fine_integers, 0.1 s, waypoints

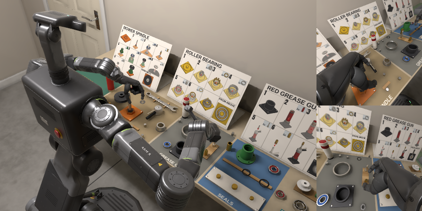R 378 -391 143, 12 36 -92, 94 -33 0, 23, tips 15 21 124, 15 73 125, 6 43 74, -10 40 66, -21 39 60. L 356 11 151, -13 -37 -92, -94 33 0, 35, tips 15 -12 124, 15 -81 126, 6 -44 75, -10 -40 67, -22 -39 60. Base. Camera -384 -811 1054, 56 51 -65, 67 -74 0
37822,-39081,14325,-23487,-16593,-4636,2253,1526,2064,12399,1543,7299,12510,646,4335,7426,-985,4043,6626,-2147,3897,5993,35599,1067,15148,16097,-22776,3286,3512,1488,-1225,12439,1502,-8121,12557,621,-4353,7460,-980,-4020,6653,-2165,-3949,5991,0,0,0

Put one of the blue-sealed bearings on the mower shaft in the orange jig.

39697,-41991,15401,-25633,-13951,-4986,2251,1544,2002,12373,1539,7317,12513,658,4343,7378,-991,4083,6547,-2134,3874,5853,34867,-5588,12158,16231,-23132,3077,3451,1520,-1298,12456,1503,-8138,12558,612,-4335,7430,-988,-4006,6547,-2149,-3950,6002,77,7,4
